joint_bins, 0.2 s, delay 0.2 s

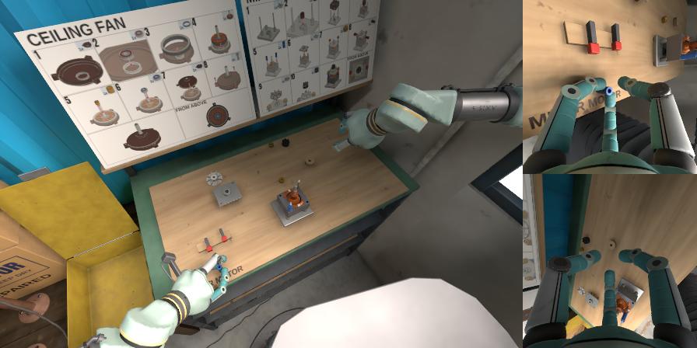R joints 89 42 -97 111 -148 85 52, 583 -185 196, 52 3 -85, -85 2 -52, 31, tips 0 -24 147, 21 12 147, -20 12 146. L joints 60 72 -114 130 -3 -31 -100, 366 217 43, 53 -52 -67, 48 -47 74, 19, tips 0 22 147, 13 -7 148, -13 -7 147. Torso joints 388. Base. Camera 186 145 683, 56 -13 -82, -24 -97 -1

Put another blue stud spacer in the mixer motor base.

128 128 128 128 128 128 128 56 128 128 128 128 128 128 128 128 128 133 129 126 132 135 126 125 6 128 128 128 128 128 128 128 128 128 128 128 128 128
